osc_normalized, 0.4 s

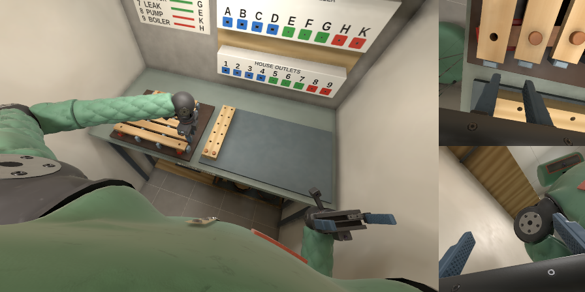R 270 -245 1220, -19 5 98, -39 91 -12, 110. L 525 298 955, 0 0 -100, 100 -1 0, 32. Base. Camera 120 26 1631, 50 16 -85, 31 -95 0

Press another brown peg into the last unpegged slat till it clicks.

[0.003, -0.004, -0.002, 0.000, 0.000, 0.000, -1.00, -0.125, -0.423, -0.130, 0.000, 0.000, 0.000, 0.41, 0.000, 0.000, 0.000]
